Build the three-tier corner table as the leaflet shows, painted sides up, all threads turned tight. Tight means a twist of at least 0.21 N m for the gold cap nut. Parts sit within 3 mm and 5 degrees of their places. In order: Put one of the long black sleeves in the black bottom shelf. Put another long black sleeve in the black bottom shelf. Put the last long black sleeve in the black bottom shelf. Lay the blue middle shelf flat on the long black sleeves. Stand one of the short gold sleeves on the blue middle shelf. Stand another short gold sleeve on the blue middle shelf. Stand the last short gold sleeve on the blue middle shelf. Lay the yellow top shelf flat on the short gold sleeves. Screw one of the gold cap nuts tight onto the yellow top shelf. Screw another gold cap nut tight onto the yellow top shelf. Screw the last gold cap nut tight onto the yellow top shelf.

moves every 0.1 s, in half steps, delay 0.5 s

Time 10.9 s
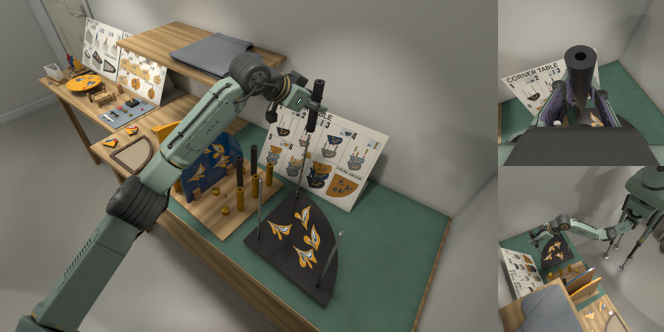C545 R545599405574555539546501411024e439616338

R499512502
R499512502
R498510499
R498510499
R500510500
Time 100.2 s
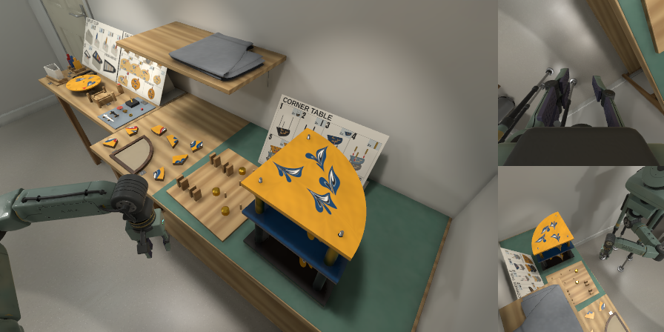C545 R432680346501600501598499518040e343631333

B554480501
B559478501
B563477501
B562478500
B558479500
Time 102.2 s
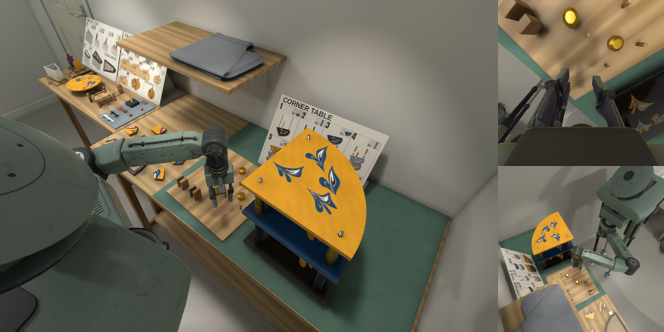C545 R476680391501600500598499519040e387631377

R539500544502462501500e543486521
R522498524e525492511
R506500508501494498500e506498502
hold
hold
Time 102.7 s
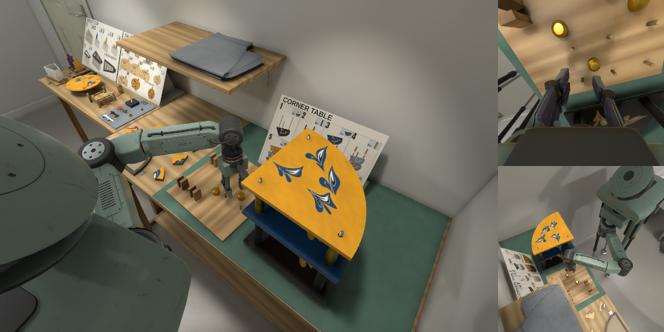C545 R489680405499600499581501558040e401627385

hold
hold
R500522500
R500546500
R500562500
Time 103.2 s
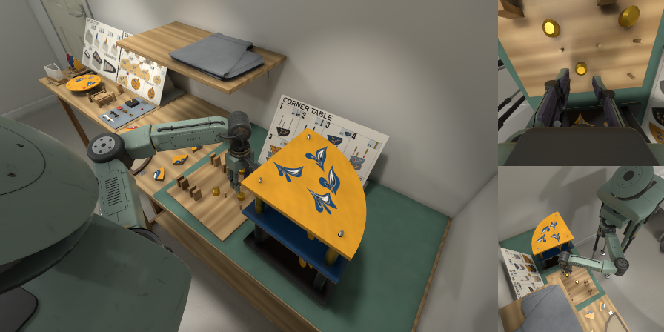C545 R491680408500600500576500565040e404626387

R502564501
R500558500e496522502
R500548500
R500526500
R500510500
hold
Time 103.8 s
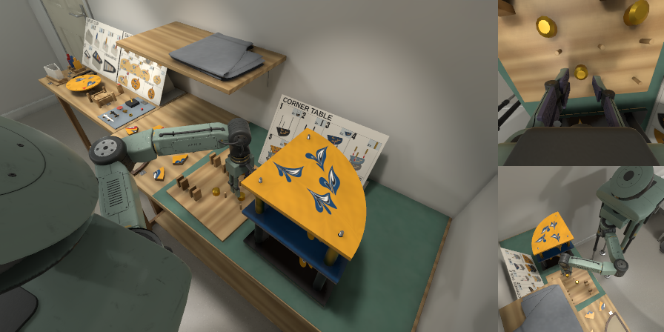C545 R491689408500600500576500565040e404632388

hold
R500498500500500500460
hold
hold
hold
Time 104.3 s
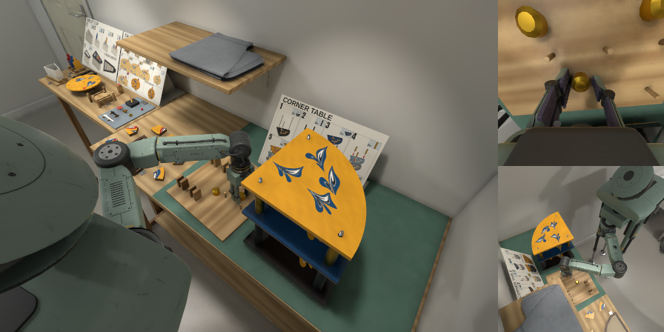C545 R492698408500600500576500565040e403635388

hold
hold
hold
hold
R501476498
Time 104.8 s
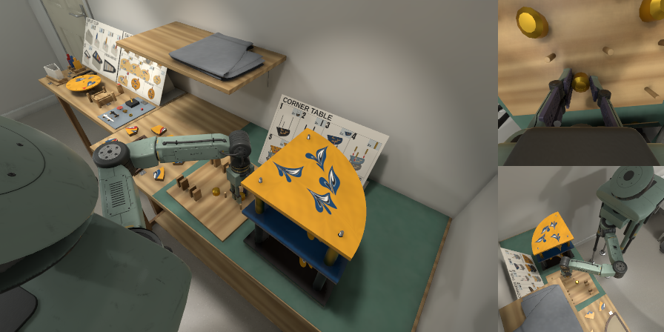C545 R491697408500600500576500565028e403634388

R500448497
R502412491498502499500
R503390484496502499500e504448493
R507374477493502499500e509440492
R509368471493502499500e515436492
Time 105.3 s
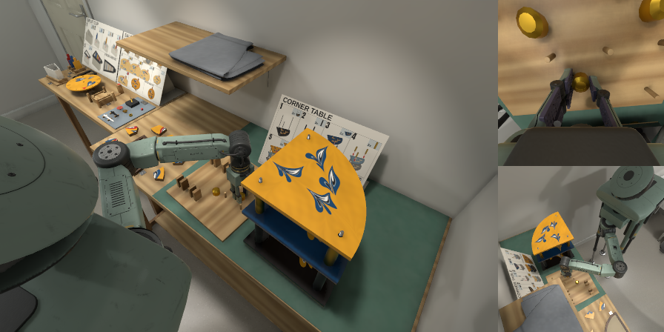C545 R491697408500600500576500565028e403634388

R510372469493504499500e518440492
R513370466494504498500e522440490
R517370462494504498500e526438488
R520370459495502496500
R526374454497502497500
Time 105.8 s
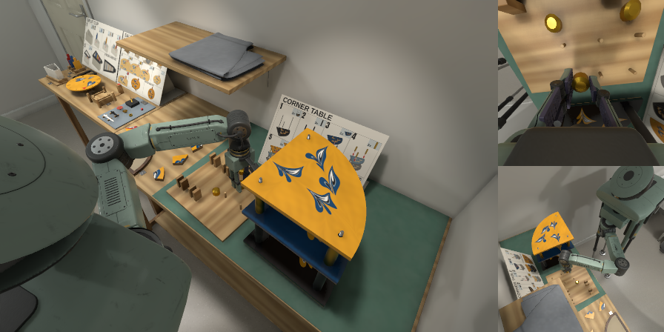C545 R492671404501600497577501564028e405621386

R531384448500502497500
R545394436501504496500
R555406421504504495500
R568428408e569454493
R575448401504502498500e579462497
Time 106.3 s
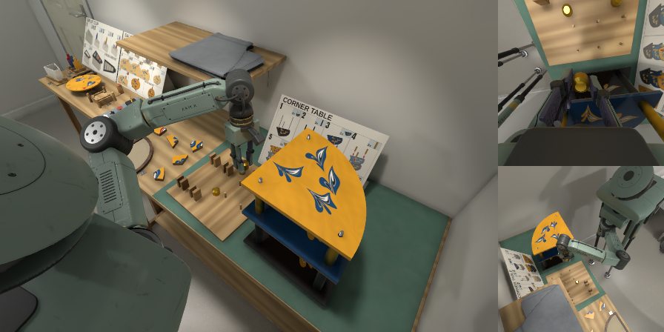C545 R496638395504600493579501562028e411605383

R580466397504502501500e594480504
R580478395504502501500e601482499
R582490392503502503500e610486497
R582496392503502503500e617492492
R582504392502502504500e625502489
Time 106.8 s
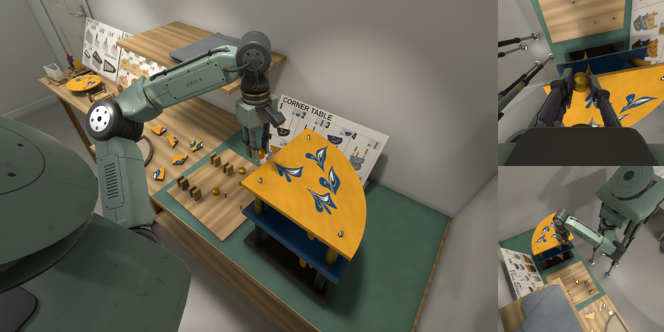C545 R509614375506600496580498560028e427592380

R581510393500502503500e626506479
R577518398500502503500e614506471
R571524408500502503500e600506467
R552530434e569508475
R530530462500500500500
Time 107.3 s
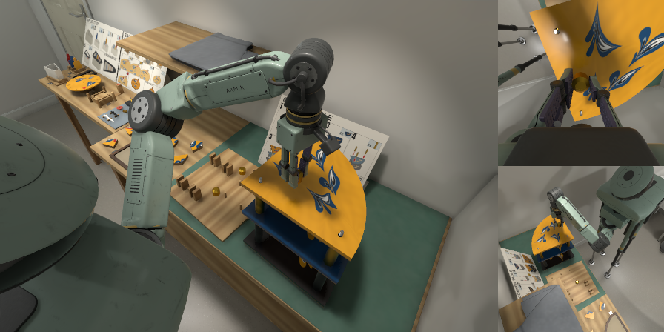C545 R530610348503600500581498558028e456589378

R512522486
hold
hold
hold
hold
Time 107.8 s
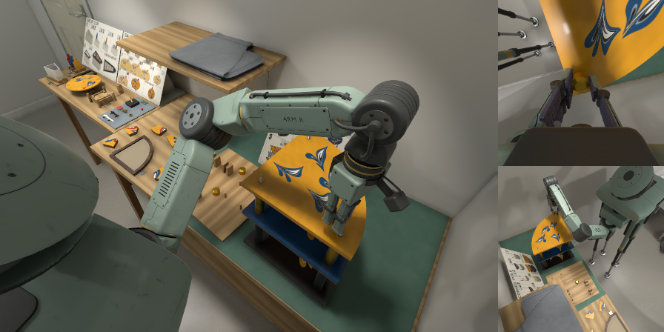C545 R546615325500600501582500557028e478591371

R502502501
R502506504
R500510503
R499510502
R500508500
R500510500
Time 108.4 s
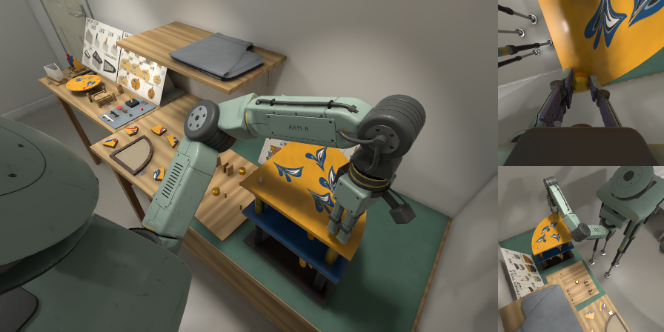C545 R547617324500600500582500557028e479591371

R500510500
R500508500
hold
R500502500
hold
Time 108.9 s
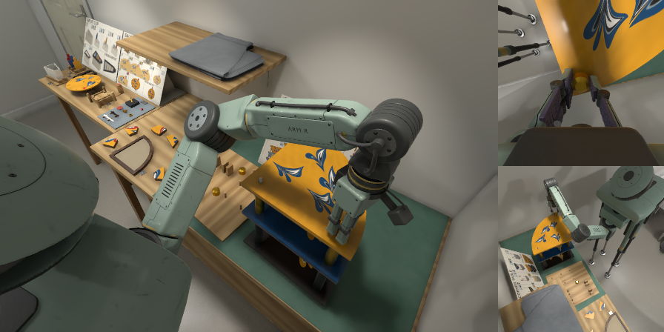C545 R547619324500600500582500557028e478592372

hold
R500500500500550500500
R500500500500600500500
R500500500499626502500e541552514
R500500500500624500500e529534506
R500500500500622500500e514516502
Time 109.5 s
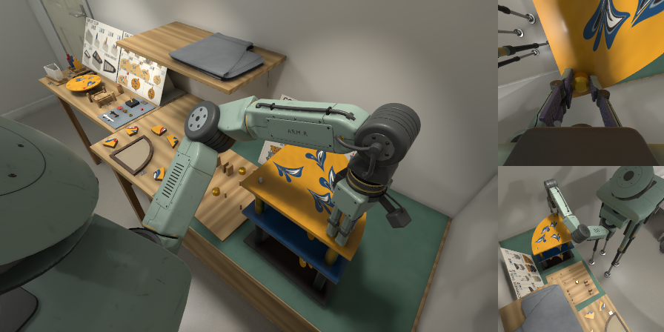C545 R547621324500600500582500557028e478592372

R500500500500624503500e506506500
R498500499502626501500e503500500
R498500499502626501500e501498498
R498500499502624501500e501500498
R498500499502622501500e501500498
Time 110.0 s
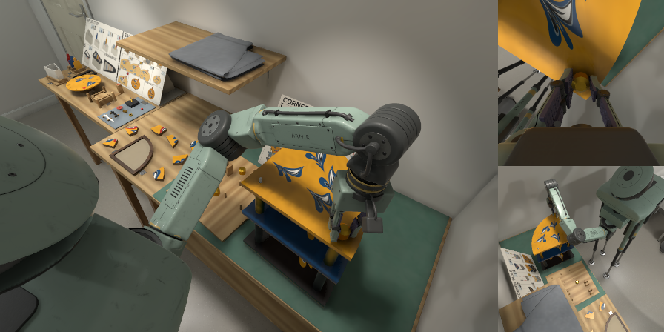C545 R547621324501600500596499472028e485602375

R498500499502626501500e501500498
R498500499502626501500e500500500
R498500499502624501500e498498499
R498500499500624500500e497498500
R497500500500624500500e497498500
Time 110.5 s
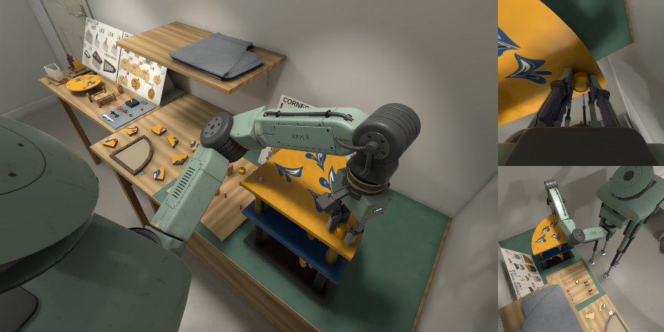C545 R547621324501600499518499402028e485602375

R497500500500626500500e499500502
R499500502500626500500e497498500
R500500500500624500500e497498500
R500500500500624500500e497498500
R500500500500622500500e499500502
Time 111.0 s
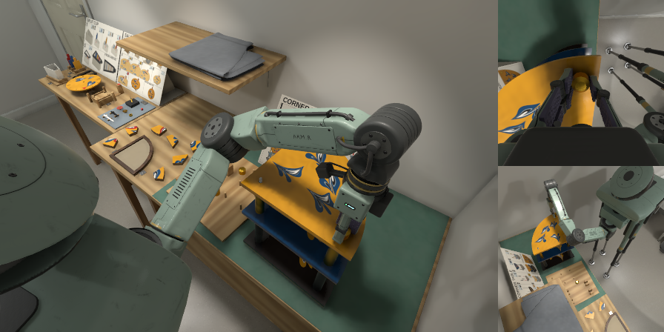C545 R547621324500600499420499440028e485602375

R499500502498626499500e497502503
R500500500498624499500e496500502
R500500500498626499500e497500500
R500500500498622499500e499502502
R500500500500624500500e499502502
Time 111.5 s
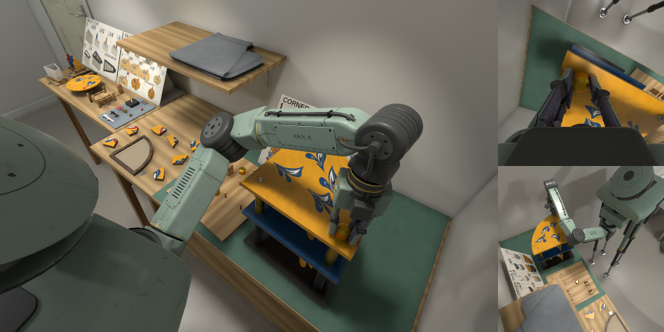C545 R547621324499600500411499546028e485601374

R500500500498616499510e499500502
R500500500497568500509
R500500497499510502500e493492499
R501498498500448500500
R500496500501404498500e467456490
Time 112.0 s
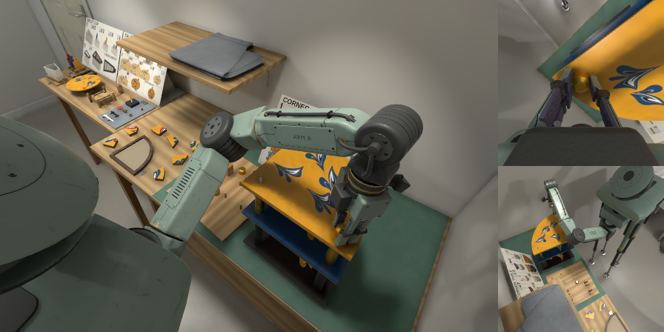C545 R547621324500600501502499600028e485601374

R500496500500386500500
R500498500500380500500e480474493
R500500500500382500500e497498500
R500500500500382500500e500504503
R500500500500380500500e497498500
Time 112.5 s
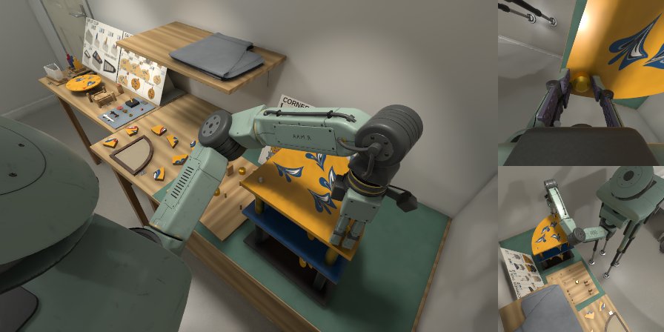C545 R547621324500600500519500598037e482597374

R500500500500382500500e499500502
R500500500500380500500e502506504
R500500500500380500500e503508503
R500500500500380500500e497500500
R500500500500380500500e497498500
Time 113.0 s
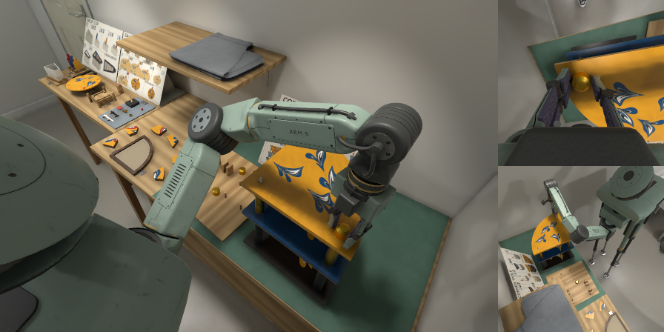C545 R547620324499600500424500564037e480594373

R500500500500382500500e499500502
R500500500500380500500e497500500
R500500500500382500500e496496499
R499500502500382500500e500500500
R499500502500382500500e505508504
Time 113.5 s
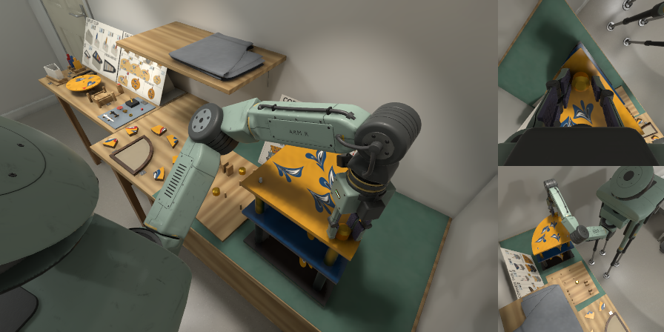C545 R547620324500600500407500464037e479594373

R500500500500382500500e502504501
R500500500500380500500e498496499
R500500500500382500500e500500500
R500500500500380500500e500500500
R500500500500380500500e498496499
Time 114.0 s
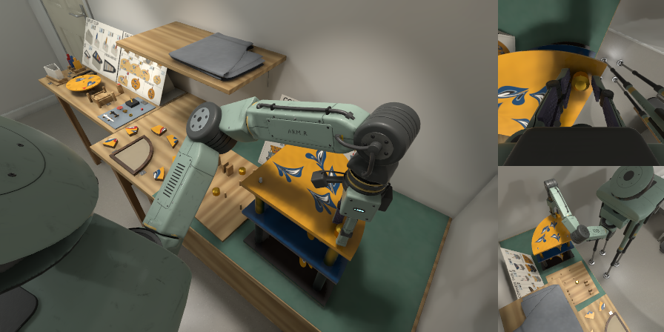C545 R547620324500600500486500401037e479594373

R500500500500384500500e498498499
R500500500500384500500e500502500
R500500500500382500500e494494498
R500500500500386500500
R500500500500408500500e484478491
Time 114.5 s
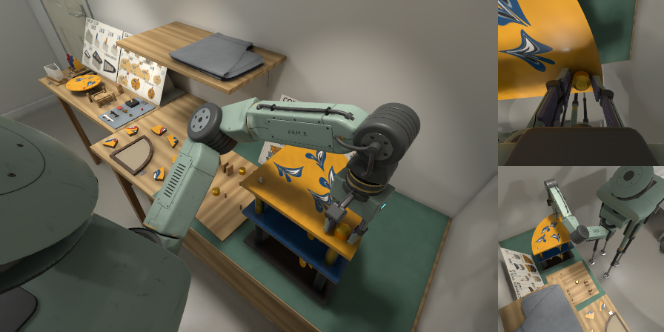C545 R547620324500600501580500441037e479594373

R500500500500436500463e494492498
R500500500500468500500
hold
hold
hold
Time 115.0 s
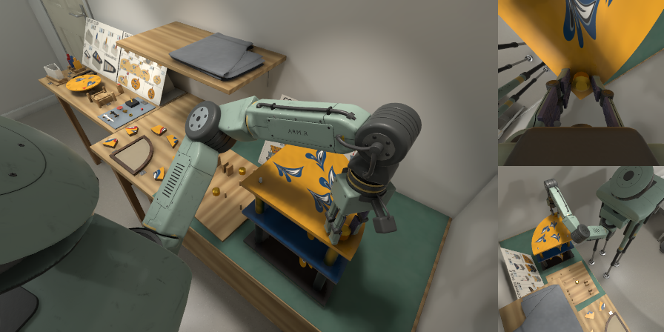C545 R547621324500600501592500538037e477590371

hold
hold
hold
R498500499500550500500
R498500499500600500500
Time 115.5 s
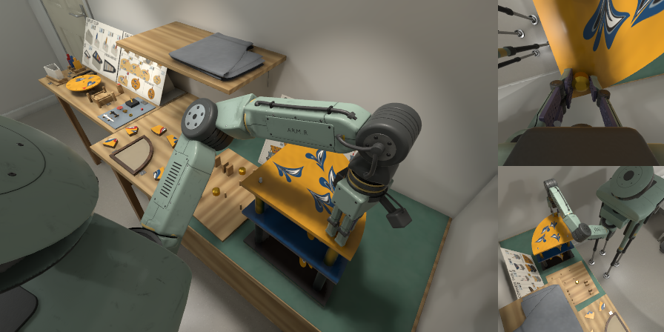C545 R547621324500600501583500556028e477590371

R498500499500626500500
R498500499499626502500e535548511
R498500499499624502500e522528505
R498500499499624502500e509514502
R497500500500624500500e504504501
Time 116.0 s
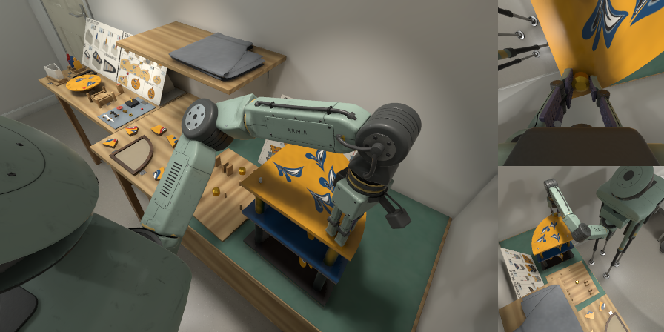C545 R547621324500600501593499537028e480595373

R497500500500628500500e502502501
R497500500502626501500e500500500
R497500500502628501500e501500498
R499500502502628501500e501500498
R499500502502626501500e500498500
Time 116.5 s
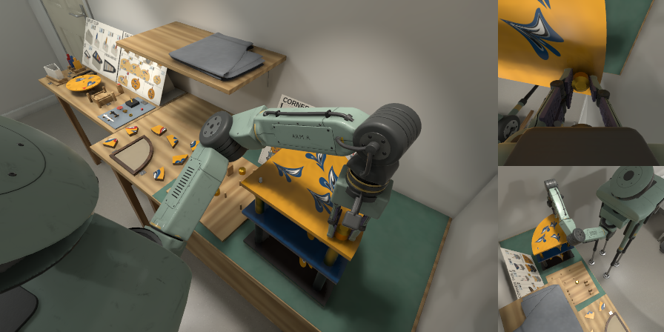C545 R547621324501600500575499434028e485602375

R499500502502624501500e500500500
R499500502502624501500e498498499
R499500502500624500500e498498499
R499500502501626498500e498496499
R499500502501624498500e500498500
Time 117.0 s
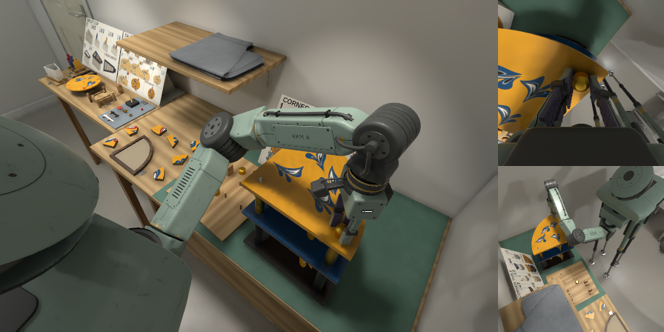C545 R547621324501600499474500404028e485602375

R500500500501624498500e500498500
R500500500501626498500e498498499
R500500500501626498500e498498499
R500500500500626500500e497498500
R500500500498622499500e499498502
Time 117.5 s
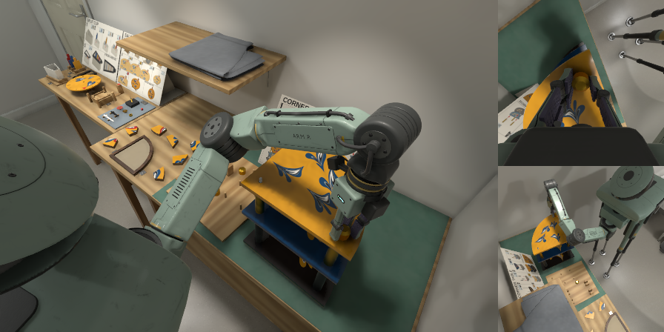C545 R547621324500600499402499480028e485602375

R500500500498624499500e499500502
R500500500500624500500e500500500
R500500500500624500500e500500500
R500500500498614499510e499500502
R500500500500566500509
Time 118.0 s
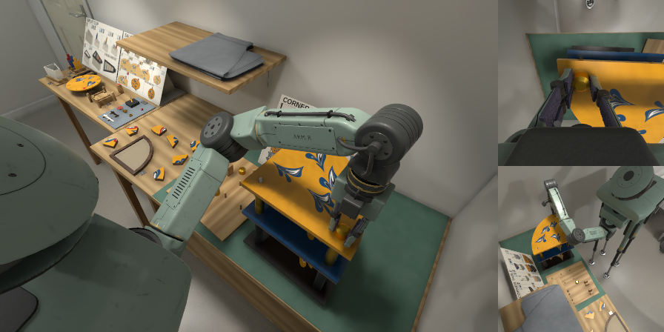C545 R547621324499600500439499579028e485601374

R500500500500510500500e494492498
R500500500499446502500e481474494
R500500500500404500500
R500498500500384500500
R500500500500382500500e480476493
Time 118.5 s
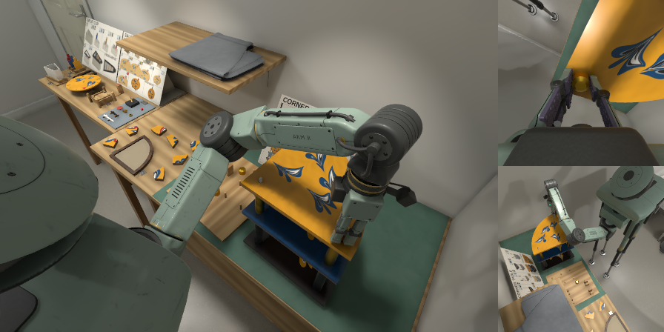C545 R547621324500600500538500593031e485601375

R500500500500382500500e493494499
R500500500500382500500e502502501
R500500500500380500500e503506503
R500500500500382500500e499502502
R500500500500382500500e500502500
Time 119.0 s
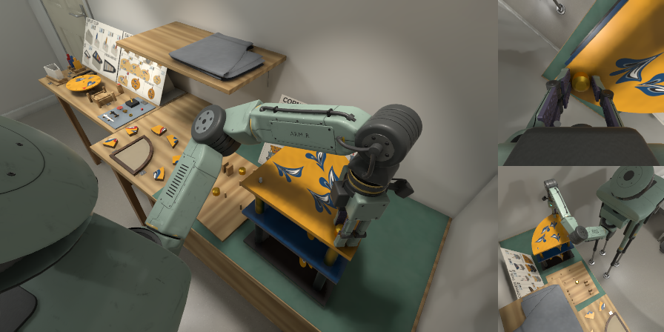C545 R547621324499600500474499597037e480594373

R500500500500382500500e502502501
R500500500500382500500e497498500
R500500500500380500500e497498500
R500500500500380500500e500502500
R500500500500384500500e497498500
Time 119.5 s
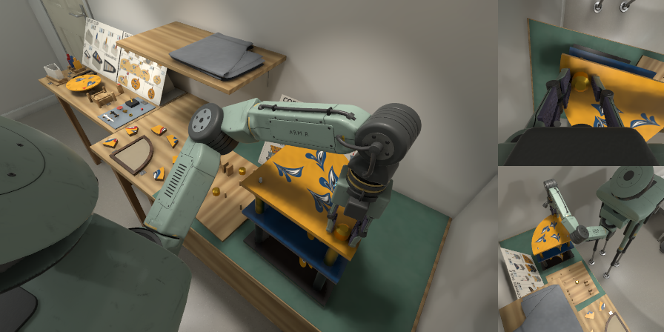C545 R547621324499600500403500524037e480594373

R500500500500382500500e496494499
R500500500500380500500e500500500
R500500500500382500500e506508502
R500500500500382500500e503502500
R500500500500380500500e498498499
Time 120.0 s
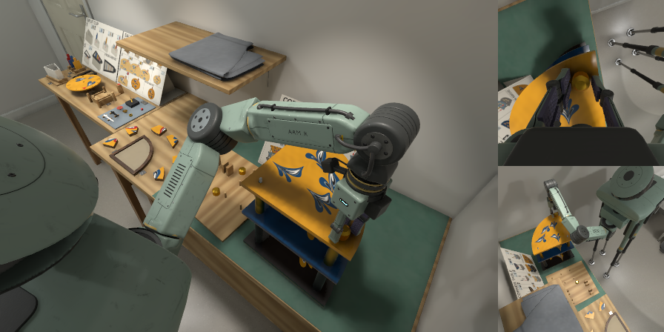C545 R547621324500600499431500427037e479594373

R500500500500380500500e500500500
R500500500500378500500e500500500
R500500500500380500500e498496499
R500500500500382500500e498498499
R500498500500382500500e502502501
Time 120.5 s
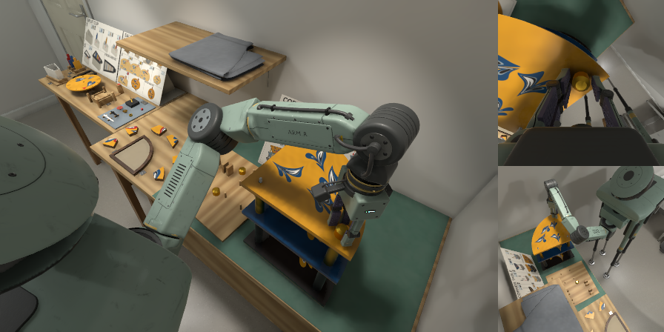C545 R547621324501600500529500404037e479594373

R500500500500382500500e494492498
R500500500500388500500
R500500500500410500500e484478491
R500498500500436500463e493492496
R500500500500468500500
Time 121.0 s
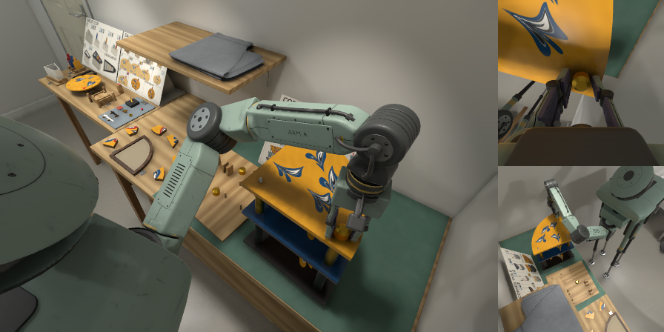C545 R547621324500600501598500481037e479594373

hold
R498500499500498500500
hold
hold
hold
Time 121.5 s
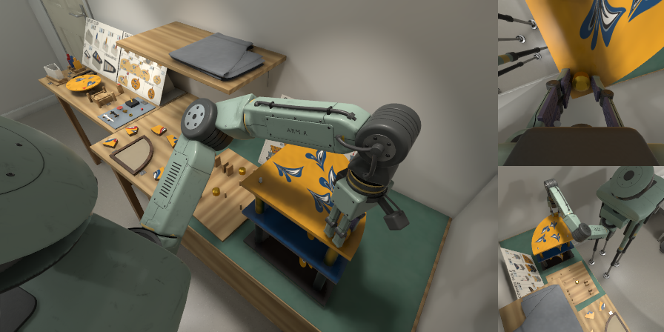C545 R547621324500600501583500556032e477590371

hold
R498500499500550500500
R498500499500600500500
R498500499500624500500
R498500499500628500500e537554516
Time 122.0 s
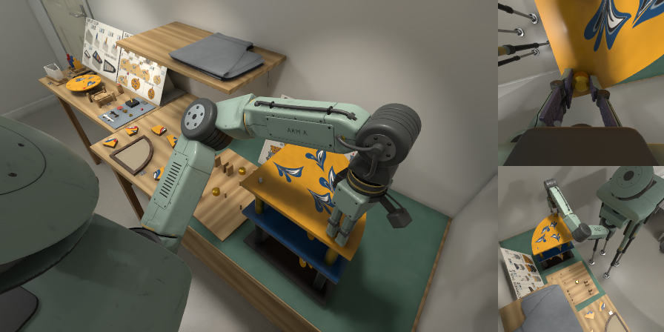C545 R547621324500600501581500558027e477590371

R497500500499626502500e522532508
R497500500499626502500e507514504
R499500502499626502500e502506501
R499500502500624500500e502502501
R499500502500624500500e502502501
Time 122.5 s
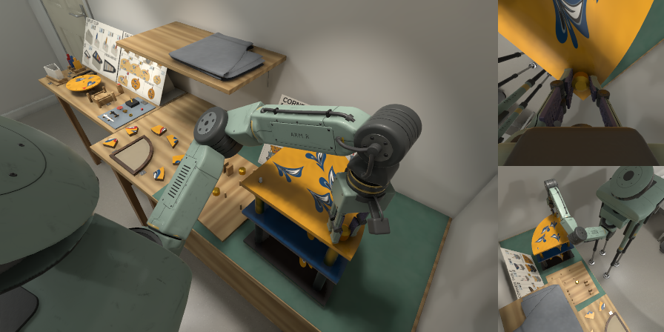C545 R547621324501600501599500484027e484600374

R499500502500626500500e500500500
R499500502502626501500e500500500
R499500502502626501500e500500500
R499500502500628500500e500500500
R499500502500624500500e498498499
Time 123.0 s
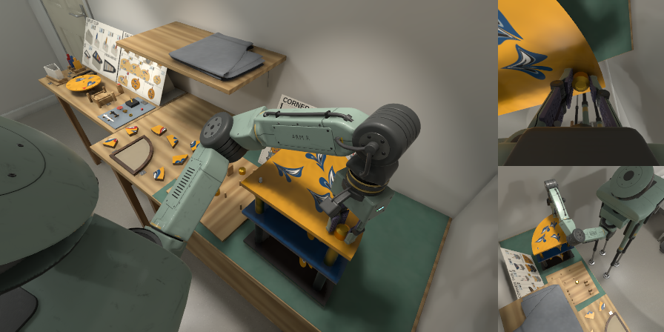C545 R547621324501600500530500405027e485602375

R499500502500626500500e498498499
R499500502501624498500e500498500
R500500500501624498500e500498500
R500500500501626498500e500498500
R500500500501624498500e498498499
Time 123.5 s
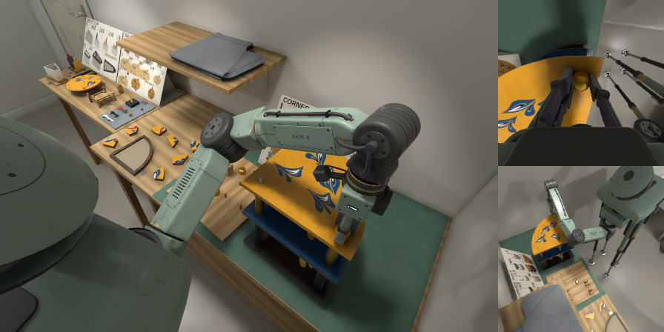C545 R547621324500600499427500431027e485602375

R500500500501624498500e498498499
R500500500501626498500e498498499
R500500500500626500500e497498500
R500500500500626500500e499500502
R500500500500622500500e499500502
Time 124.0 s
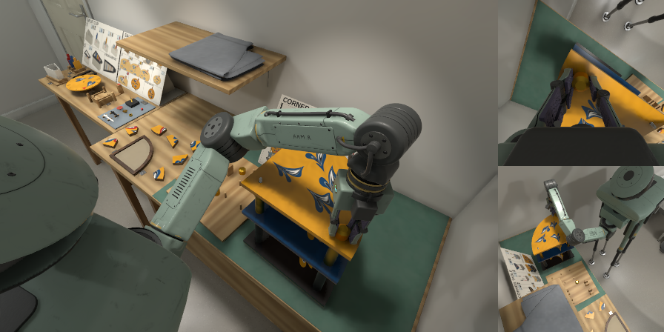C545 R547621324499600499406500534027e485602375

R500500500500624500500e499500502
R500500500500614500510e497500500
R500500500500570500509
R500500500500508500500e493492499
R500500500500446500500e479474497
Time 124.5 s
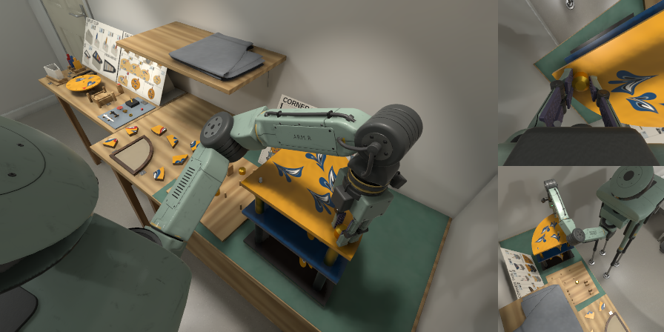C545 R547621324499600500490500599027e485602375

R500500500500404500500e467458493
R500500500498384499500
R500500500498382499500e481480494
R500500500500382500500e497498500
R500500500500380500500e504504501
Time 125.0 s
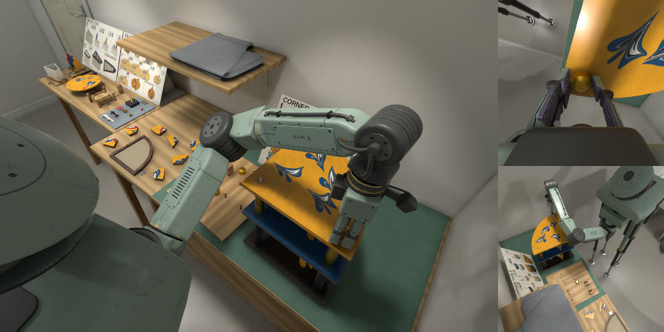C545 R547621324499600501526500597037e484599374

R500500500500380500500e498498499
R500500500500384500500e497498500
R500498500500382500500e500500500
R500500500500380500500e505506504
R500502500500382500500e502504501
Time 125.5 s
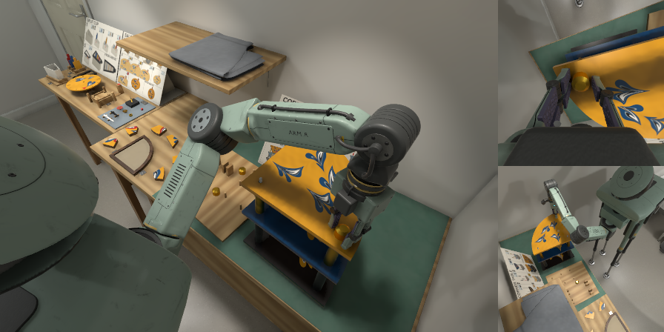C545 R547621324500600500429500570037e480594373

R500500500500382500500e499500502
R500500500500378500500e500502500
R500498500500382500500e497498500
R502500501500382500500e496496499
R500500500500380500500e499500502
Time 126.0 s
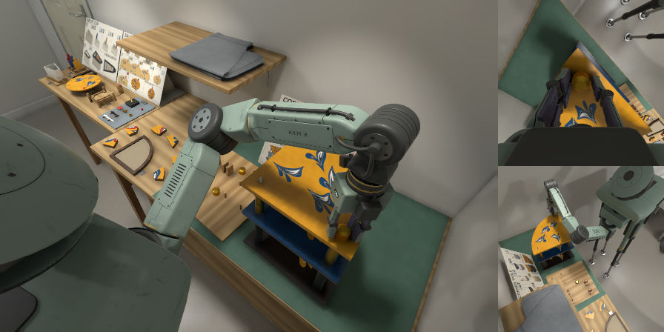C545 R547621324500600500404500473037e480595373

R500500500500382500500e499502502
R500500500500380500500e496496499
R499500502500382500500e497498500
R500500500500384500500e503508503
R500500500498380499500e504506501
